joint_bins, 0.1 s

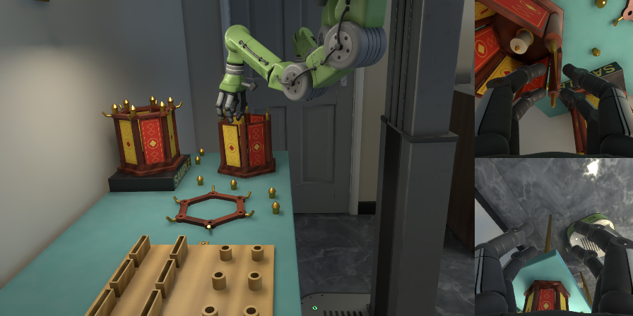R joints 80 -12 68 55 123 144 -112, 152 -616 191, 0 0 -100, -90 43 0, 51, tips 18 -33 147, 18 33 147, -18 32 146, -18 -32 146. L joints -48 5 43 70 127 135 54, 426 -167 207, 17 -12 -98, 53 85 -1, 20, tips 18 18 147, 18 -18 147, -18 -18 146, -18 18 147. Torso joints 817. Base. Camera 264 1043 455, 12 -94 -31, -99 -10 -6

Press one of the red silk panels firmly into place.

128 128 128 128 128 128 128 102 128 128 128 128 128 128 128 128 128 128 128 128 129 134 132 119 127 133 111 46 128 130 128 128 126 128 128 127 129 128 131 128 128 128 128 128
